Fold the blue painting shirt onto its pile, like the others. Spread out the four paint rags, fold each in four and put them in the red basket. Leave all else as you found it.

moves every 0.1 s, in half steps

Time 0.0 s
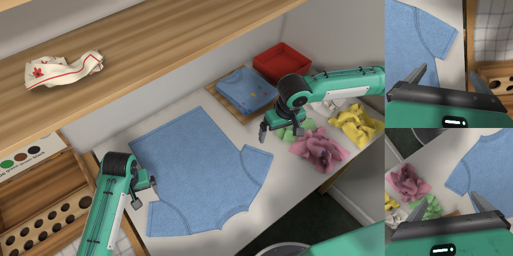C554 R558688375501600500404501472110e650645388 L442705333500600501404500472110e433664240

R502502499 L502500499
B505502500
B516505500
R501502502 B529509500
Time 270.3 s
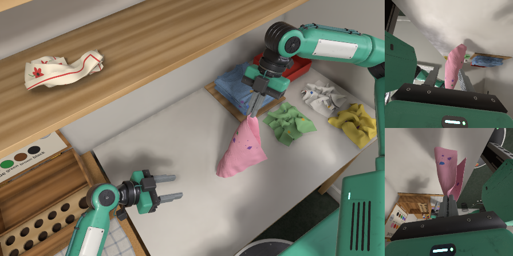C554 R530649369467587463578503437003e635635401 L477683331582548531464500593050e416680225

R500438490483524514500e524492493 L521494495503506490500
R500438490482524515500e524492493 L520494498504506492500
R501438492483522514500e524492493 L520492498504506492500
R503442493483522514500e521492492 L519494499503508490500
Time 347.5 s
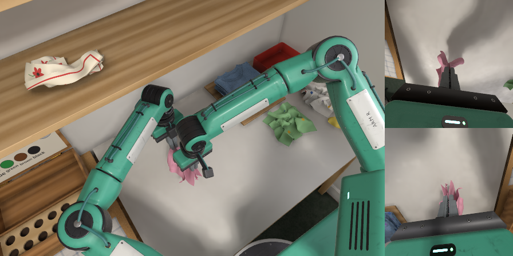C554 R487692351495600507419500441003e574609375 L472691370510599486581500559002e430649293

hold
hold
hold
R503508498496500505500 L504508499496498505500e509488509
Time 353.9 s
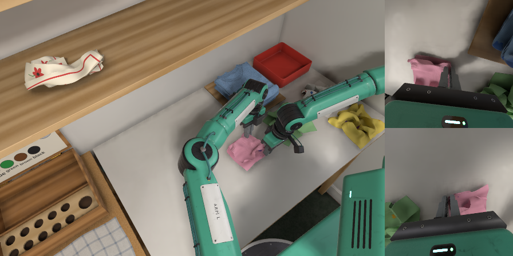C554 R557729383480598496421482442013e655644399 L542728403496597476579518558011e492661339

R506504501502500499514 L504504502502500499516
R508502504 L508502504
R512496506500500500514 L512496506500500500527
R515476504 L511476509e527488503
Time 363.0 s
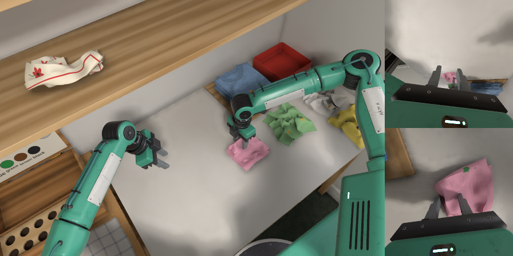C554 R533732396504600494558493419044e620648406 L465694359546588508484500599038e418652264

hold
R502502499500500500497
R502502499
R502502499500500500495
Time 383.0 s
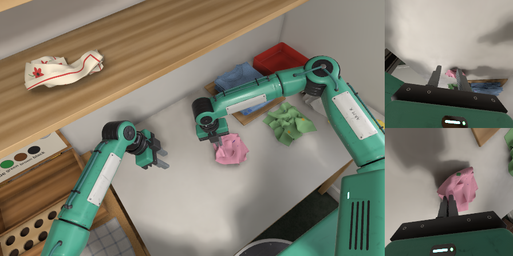C554 R510722391526597502596474507002e588647401 L465694359546588508484500599038e418652264

R464538528500500497500e451520486
R473532521e464524491
R482522515502500499510e473520492
R489512508502500499506
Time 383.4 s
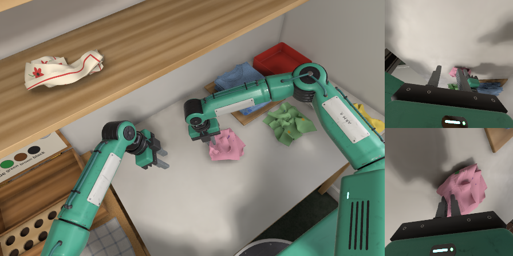C554 R504728395528596502596472507010e580652398 L465694359546588508484500599038e418652264

R493508500500500500513
R492504499
R487498499501500502521
R484480499
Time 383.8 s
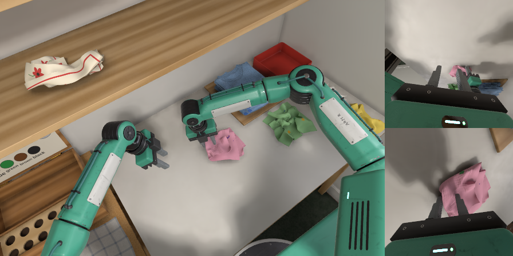C554 R501728395528596502596472507033e578653397 L465694359546588508484500599038e418652264

R486460498500500500503
R493438497
R499432498e501462492
R503442498499510506500
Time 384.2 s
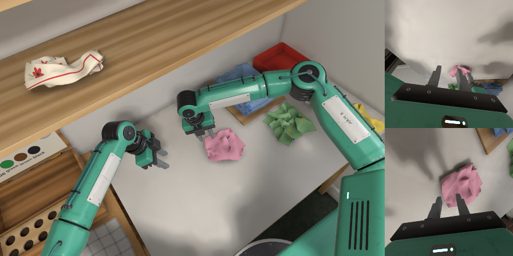C554 R499717395528596502596472507036e577647396 L465694359546588508484500599038e418652264

R505462497497520510500
R510476497495528511500
R516480498495530511500
R522480497495530511500
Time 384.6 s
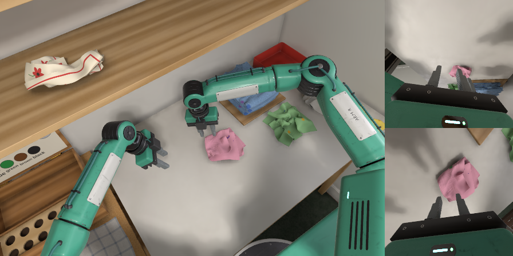C554 R501710394520598495597480490036e583644398 L465694359546588508484500599038e418652264

R528480498496528512500e549488514
R534482500496530512500e558488516
R539484499494530512500e560492516
R544486500494530512500
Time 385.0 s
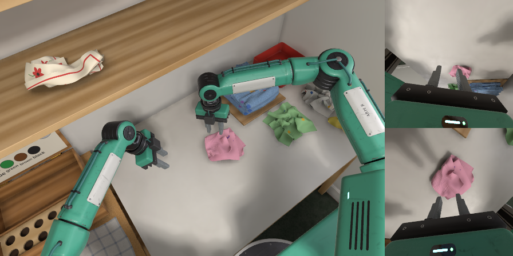C554 R507706394510599489594487469036e596642402 L465694359546588508484500599038e418652264

R547488501495528511500
R553488502495528511500
R559490500496530512500
R564492501495530513500e592500506
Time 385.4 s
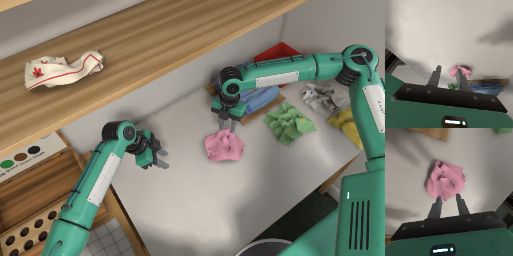C554 R520703395496599485585495447036e613642404 L465694359546588508484500599038e418652264

R566494503494528512500e592502501
R567498504495528511500e589506498
R564498504497526510500e584508494
R553498502497520507500e569508493
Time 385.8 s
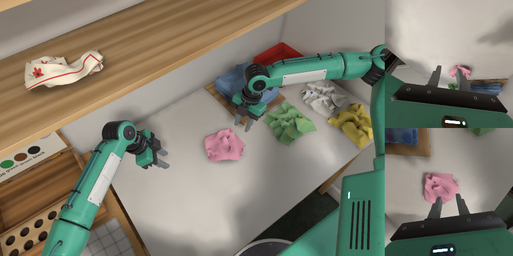C554 R533702396485597484573500432036e633643404 L465694359546588508484500599038e418652264

R539500499496512505500e547508494
R519502499497506502500
R507502500
hold
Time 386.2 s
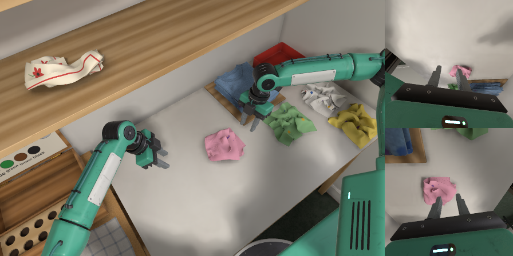C554 R537702396483597483570500429036e640644403 L465694359546588508484500599038e418652264

hold
R494504495503494498500
R489506491506490498500
R480512485508484497500
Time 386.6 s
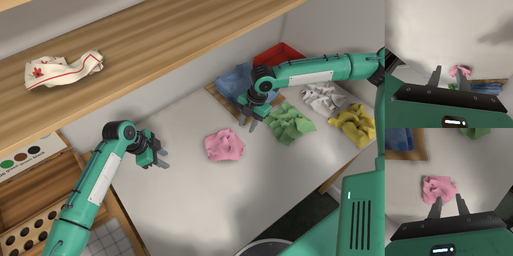C554 R536703395484597484573500431036e638644403 L465694359546588508484500599038e418652264

R476518483508478494500
R473524482508474494500
R475530481511472495497
R477534485511472495500e449500504
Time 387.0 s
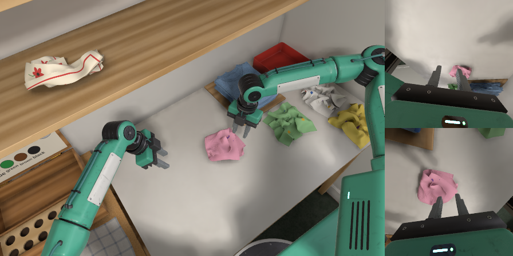C554 R529708391492599489585501448033e628644405 L465694359546588508484500599038e418652264

R478538486511472495500e448500503
R479542488511472495500e452502502
R482544488511472495500
R483548490511474495500
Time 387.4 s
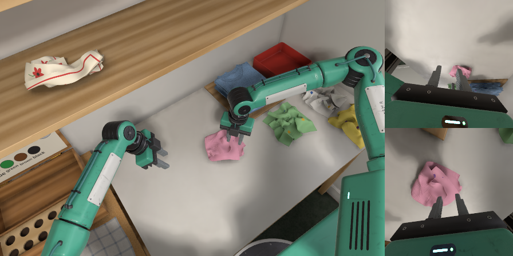C554 R525717389498600496594501467033e618645405 L465694359546588508484500599038e418652264

R485552493509478496500
R490554497508484497500
R496552498504492499500
R500542497
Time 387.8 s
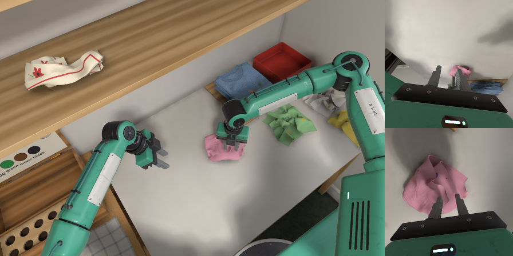C554 R523728388500600500597500476033e612649406 L465694359546588508484500599038e418652264

R502530499e494510502
R503516500e494500499
Re497500500
hold
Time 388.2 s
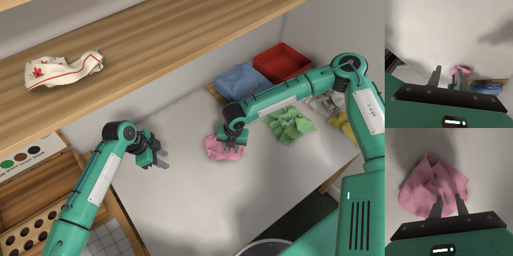C554 R523731388500600500597500476033e611651406 L465694359546588508484500599038e418652264

R502502499500500500490
R502502499500500500490
R502500499500500500497
hold
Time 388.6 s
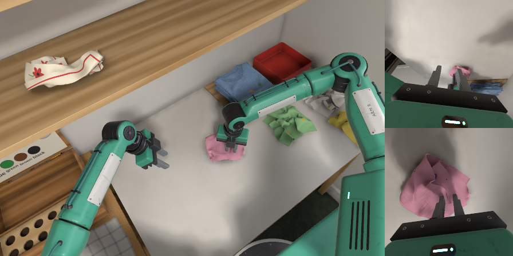C554 R523731388500600500597500476021e611651406 L465694359546588508484500599038e418652264

R502502499500500500497
R502502499
R502502499500500500491
R502500499501500502491
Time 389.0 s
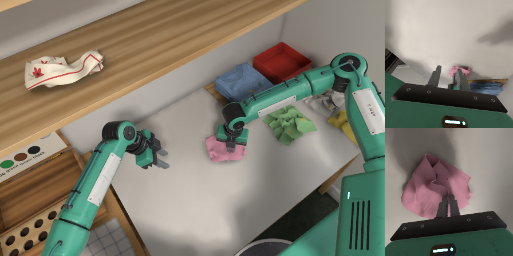C554 R523731388500600500597500476007e611651406 L465694359546588508484500599038e418652264

R502500499501500502495
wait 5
R502500499
hold
hold
hold
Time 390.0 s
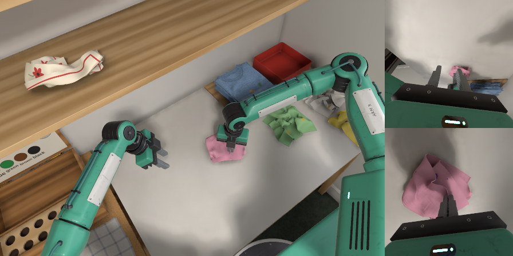C554 R523731388500600500597500476002e611651406 L465694359546588508484500599038e418652264

R503486498 L507498495500498497500
R503468498 L511496492503498493500
R508448497500502500500 L517492486502496489500
R509434496e511462492 L520490483501496484500
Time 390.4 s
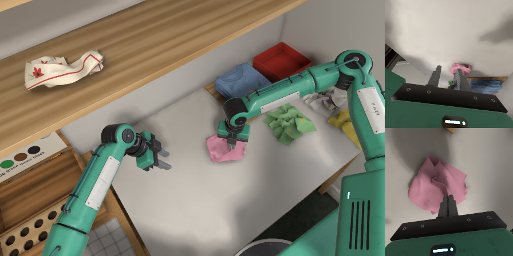C554 R523722388500600500597500475002e613648406 L467692357551585510482500598038e417653262

R511422495500504500500 L526488482505494482500
R513418494502506499500 L528490480505494479500
R520418493503512500500 L528490480505492479500
R523420494506518501500e524452485 L527490483506492481500
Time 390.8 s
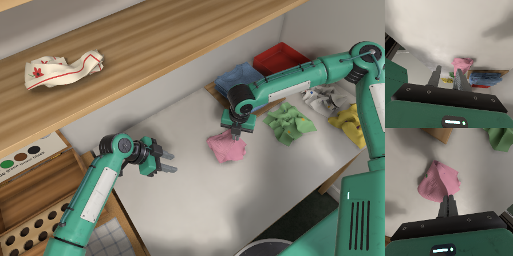C554 R526705387499600502595501469002e617639404 L473690353562577516477499597038e415656256

R529420492507520500500e524448483 L530490484506492481500
R532420490507522500500e529452482 L531492485505492482500
R535424490507522500500e531456481 L532492487505492482500
R537422491507522500500e532456480 L532492487506492481500
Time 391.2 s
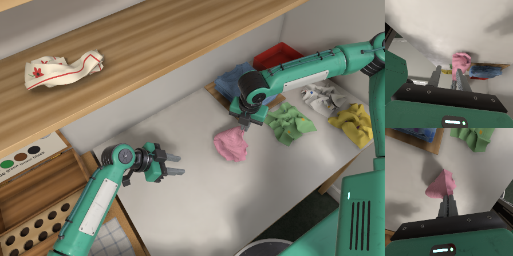C554 R533687385500600507589504454002e624629400 L479688351571567522471499596038e414660250

R536420492508522501500e531458478 L532492487506492481500
R533422494508522501500e527458476 L530494486506492481500
R529422499509522499500e519456475 L530494486506492481500
R526418502512524496500 L528492488506492481500
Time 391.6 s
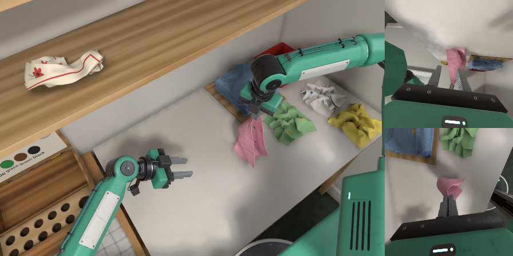C554 R539670385501599514580507441002e630619395 L485686348578555530465499594038e414663244

R523418501514524495500 L528492488507492483500
R521418502515526494500 L528494488507492483500
R521418502515526494500e495450465 L528494488507494483500
R520416503515526494500e496446459 L526494489509494481500
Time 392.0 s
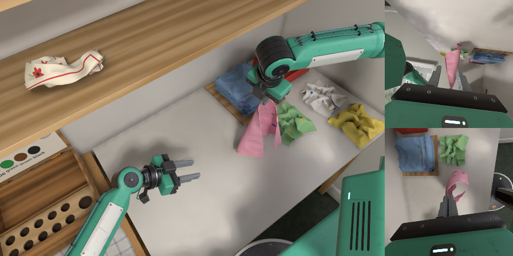C554 R543652385508597524568512428002e631609388 L491684346583543536460499592038e414667239

R518420505514524495500e496436449 L526494489507494483500
R515426504514522495500e496440449 L525494490507494485500
R512444504510516497500e494458460 L519496492506494488500
R510462503508512497500e494468467 L513498494504496492500
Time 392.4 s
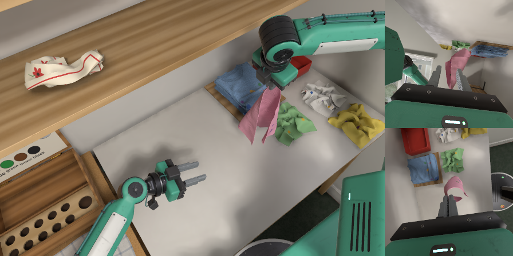C554 R546637386515594530557517420002e631598378 L495683344585532542456500590038e414670234

R505480504e495478479 L508500497
hold
hold
hold
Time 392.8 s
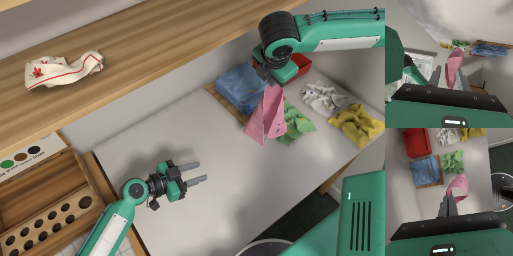C554 R546635387516594531556517419002e630595376 L495683343585532542456499590038e414671234

R503502498
hold
R506502498501502502500
hold
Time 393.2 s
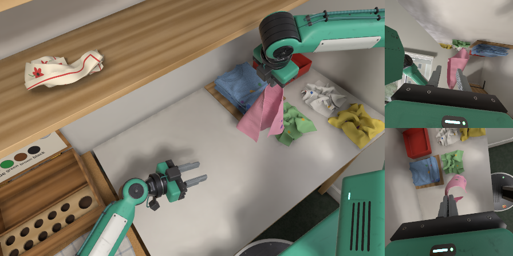C554 R546635387516594531555518419002e631595376 L495683343585532542456499590038e414671234

R504502499500500500500
R502502499
hold
hold
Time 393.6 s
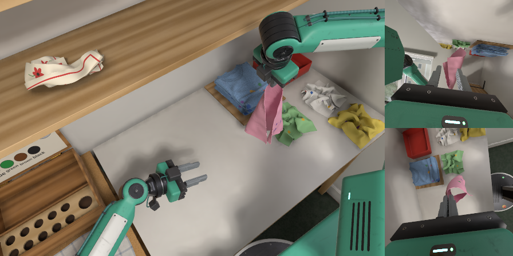C554 R546636387516594531556517419002e631595376 L495683343585532542456499590038e414671234

hold
hold
hold
hold
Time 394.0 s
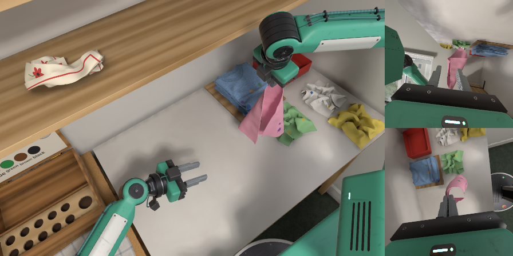C554 R546636387516594531556517419002e631595376 L495683343585532542456499590038e414671234

hold
hold
hold
hold
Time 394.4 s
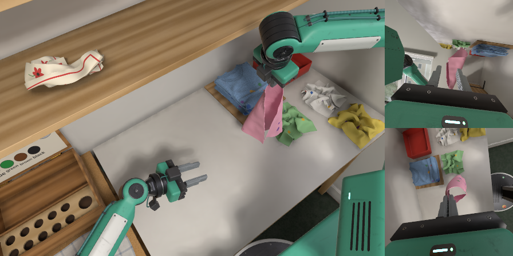C554 R546636387516594531556517419002e631595376 L495683343585532542456499590038e414671234

hold
hold
hold
hold
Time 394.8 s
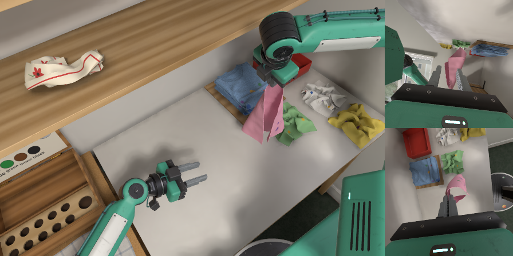C554 R546636387516594531556517419002e631595376 L495683343585532542456499590038e414671234

hold
hold
hold
hold
